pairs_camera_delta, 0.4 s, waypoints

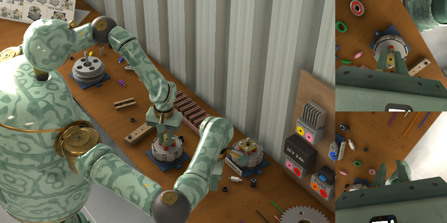R 139 212 1602, 3 76 65, -18 65 -74, 26. L -7 97 1824, 4 75 66, -95 -19 27, 20. Base. Camera 1363, -4 -76 -65

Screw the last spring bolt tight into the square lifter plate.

L: position x=+0 y=+0 z=+0 rotation rx=+0.0 ry=-0.1 rz=+0.0 grip=-20
